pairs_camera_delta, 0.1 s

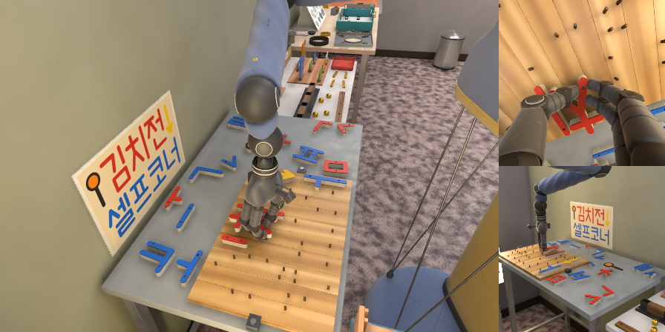R 37 158 868, 1 81 59, -70 42 -57, 9, tips 0 -15 176, 15 17 178, -15 16 178. Base. Camera 724, -5 -78 -62

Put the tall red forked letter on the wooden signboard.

position x=+0 y=+0 z=+0 rotation rx=+0.1 ry=+0.1 rz=+0.3 grip=-9 thumb thumb_x=+0 thumb_y=+13 thumb_z=-6 index index_x=+0 index_y=-10 index_z=-3 middle middle_x=+0 middle_y=-10 middle_z=-3 | base forward=+0 left=+0 turn_left=+0.0
